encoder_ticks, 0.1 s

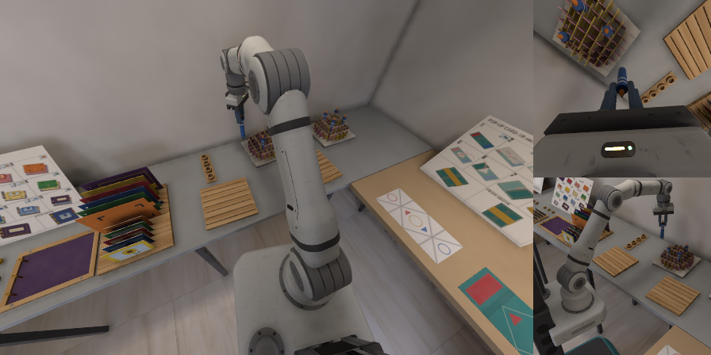R joints -11 36 72 0 72 -50, 679 117 1021, -1 0 -100, -87 49 1, 19. Torso joints 458. Camera -3 136 1482, 60 -12 -79, -19 -98 0
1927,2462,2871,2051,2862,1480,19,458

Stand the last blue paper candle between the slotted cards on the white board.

1973,2500,2789,2044,2902,1428,0,458
